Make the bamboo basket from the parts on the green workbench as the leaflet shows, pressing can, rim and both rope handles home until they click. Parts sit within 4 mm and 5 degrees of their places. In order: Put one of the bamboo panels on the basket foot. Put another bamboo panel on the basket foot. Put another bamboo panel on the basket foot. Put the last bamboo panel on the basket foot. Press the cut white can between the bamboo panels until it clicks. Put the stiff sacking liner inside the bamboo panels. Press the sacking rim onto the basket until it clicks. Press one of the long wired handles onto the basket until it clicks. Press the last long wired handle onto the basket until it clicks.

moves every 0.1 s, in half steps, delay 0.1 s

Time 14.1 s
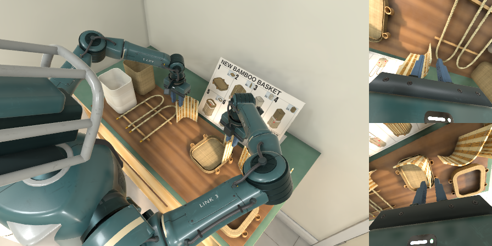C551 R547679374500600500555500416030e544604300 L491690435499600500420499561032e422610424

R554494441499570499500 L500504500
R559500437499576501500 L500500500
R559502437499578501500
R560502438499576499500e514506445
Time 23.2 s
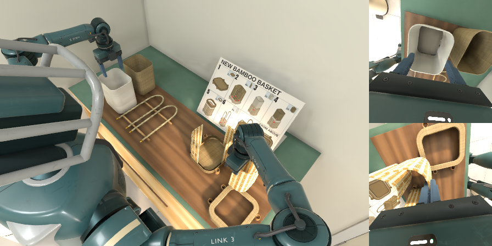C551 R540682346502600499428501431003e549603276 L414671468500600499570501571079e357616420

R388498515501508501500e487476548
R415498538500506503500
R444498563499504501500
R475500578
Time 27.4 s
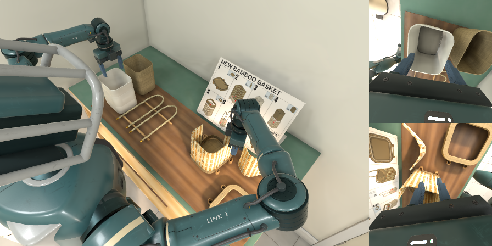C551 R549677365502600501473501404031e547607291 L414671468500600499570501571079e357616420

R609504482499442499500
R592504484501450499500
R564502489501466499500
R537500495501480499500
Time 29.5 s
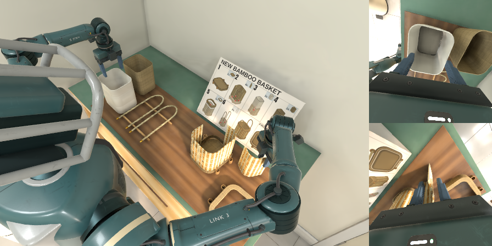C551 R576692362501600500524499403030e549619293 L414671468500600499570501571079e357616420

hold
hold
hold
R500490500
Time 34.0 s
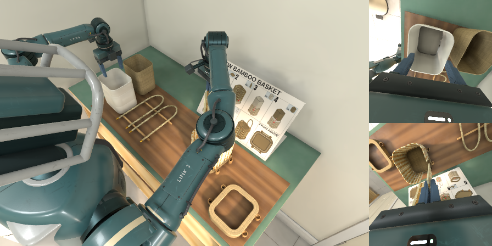C551 R522652406501600499439502579003e519608333 L414671468500600499570501571079e357616420

R496600504
R499610501e516546499
R500602500
R500584500
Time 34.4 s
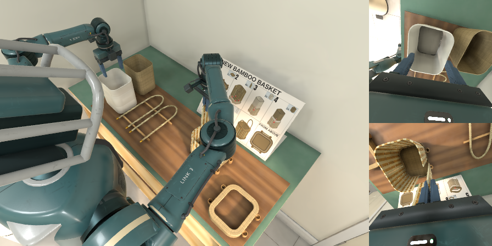C551 R522673407501600498436502577003e522618333 L414671468500600499570501571079e357616420

R501556499
R501528499
R500510500
hold
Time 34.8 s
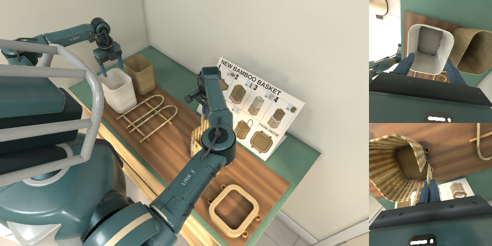C551 R522682407501600499436502577003e522622332 L414671468500600499570501571079e357616420

hold
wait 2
R503502492
R505506485501498501500
R508512482
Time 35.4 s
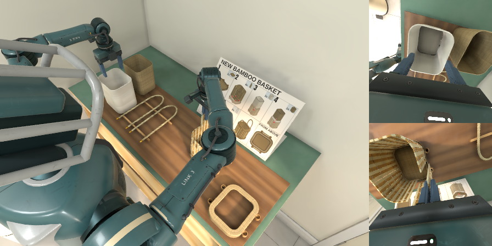C551 R522682406501600499436502577003e525622331 L414671468500600499570501571079e357616420

R505518485
R503518492
R501516499
R501522499
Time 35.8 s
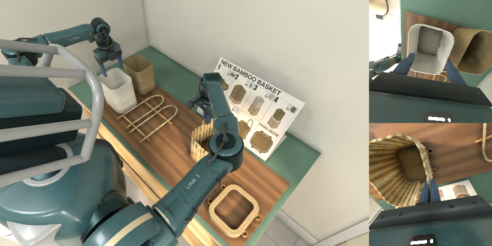C551 R523685404500600499435501576003e527623329 L414671468500600499570501571079e357616420

R500528500
R500524500
R499516501
hold
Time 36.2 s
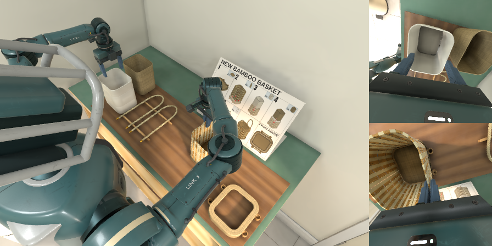C551 R523690404500600499435501576003e526626329 L414671468500600499570501571079e357616420

hold
hold
R500504500499500501512
hold
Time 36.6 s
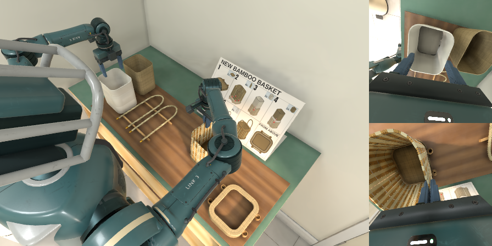C551 R523691404501600499435501576003e526626329 L414671468500600499570501571079e357616420

hold
hold
R500492500 L499506499503500500500
R500482500 L497518497
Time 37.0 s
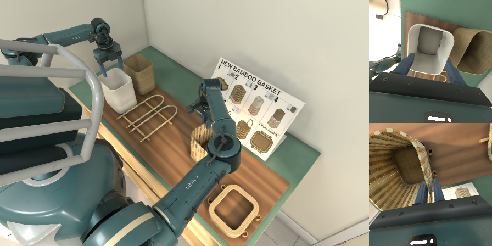C551 R523691404500600499435501576015e526626330 L414671468500600500570500571079e357616420

R503464494501500499540 L495538494503500500500
R507446487501500499540 L493556493
R522438468501500501540 L495558494
R539448439499500501540 L499540499
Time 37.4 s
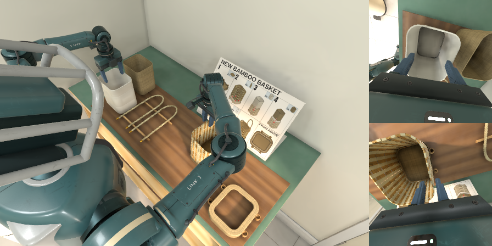C551 R525681400500600500435501576035e530620325 L413681467500600501570500571079e356619420

R555462413500502500533 L500522500501500501524
R564474396 L501508499
R567482387 L500504500
R569486386
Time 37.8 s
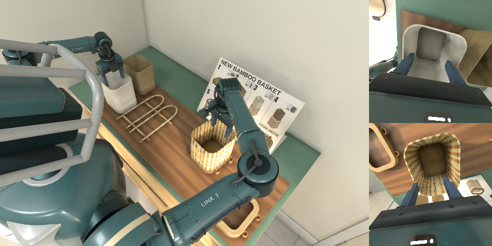C551 R538674380501600500436500577068e544616304 L413684467499600501570500571079e356619420

R570488388e539488387 L500490500
R571486386 L500474500
R570486385499500501500 L500460500
R569486386 L500456500
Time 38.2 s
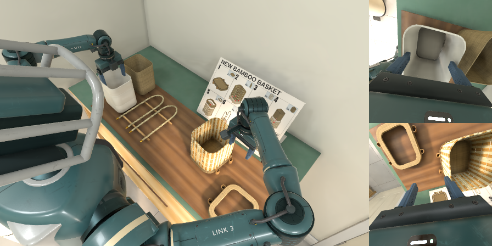C551 R553671356500600500436500577068e551615280 L413680467499600501570500571098e355619420

R568488389 L500466500
R565488394 L500484500
R554488411500500500500
R537492437
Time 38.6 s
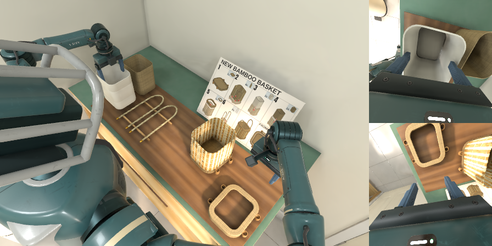C551 R565669335500600500436500577068e551616263 L413675467499600501570500571098e355618420

R521496467
R510498488499500501500
hold
hold
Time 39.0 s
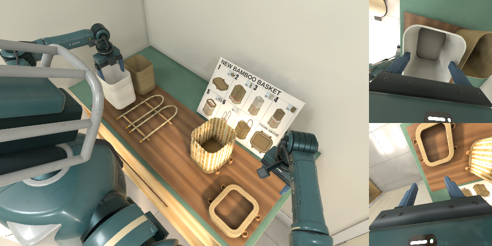C551 R570668329499600500436499577068e550617256 L413676467499600501570500571098e355618420

hold
hold
L513494490501494499500
L529486478501488499500
L551474461500480500500
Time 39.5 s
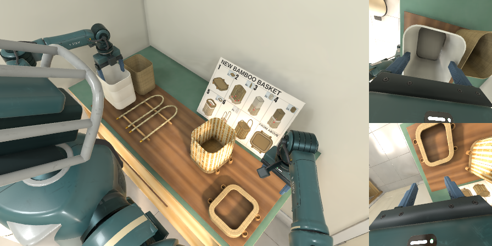C551 R569668329499600500436500577068e550617256 L414675466499600502569499572098e355618420

L568464444500474500500
L581458435499470499500
L586456430499468499500
L586458430499466501500e553460516
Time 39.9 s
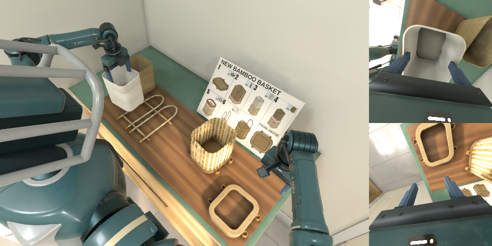C551 R569668329499600500436500577068e550617256 L430667454500600502553499585098e363613423

L584458432500466500500e563456515
L586456430500466500500e565456510
L586456430500466500500e571458508
L586456433500466500500e575458504
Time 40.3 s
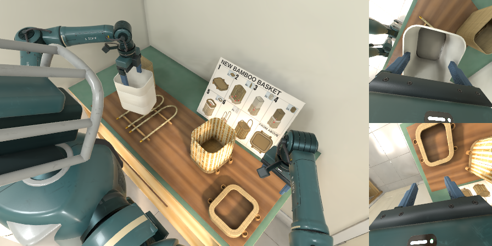C551 R569668329499600500436500577068e550617256 L448658439499600501530499595098e378603425

L586456433499466499500e578456498
L587456432499466499500
L587458432501466499500
L584458432501466499500
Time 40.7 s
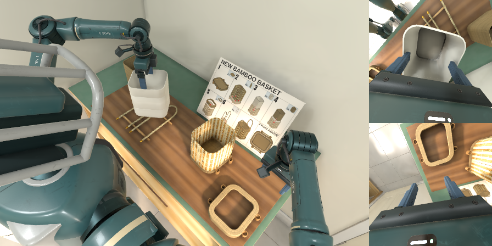C551 R569668329500600500436500577068e550617256 L467649425499600501505499600098e395594424

L586458433500466500500
L588464431500466500500e590462465
L590474429501466499500e590466459
L590484429501466499500e590476456
